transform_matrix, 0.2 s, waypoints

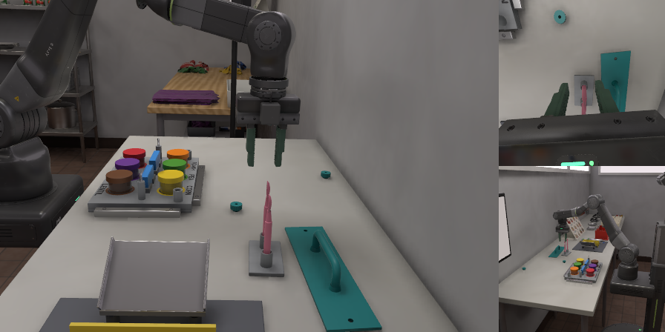R 630 -224 1020, 0 0 -100, 100 5 0, 40. Base. Camera 558 -970 1268, 6 94 -33, 100 -5 4
matrix: -0.054 0.999 -0.004 0.630 0.999 0.054 0.004 -0.224 0.005 -0.004 -1.000 1.020; gripper: 0.040
base: 0.000 0.000 0.000

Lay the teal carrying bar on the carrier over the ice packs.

matrix: -0.060 0.998 -0.004 0.664 0.998 0.060 0.004 -0.265 0.004 -0.004 -1.000 1.028
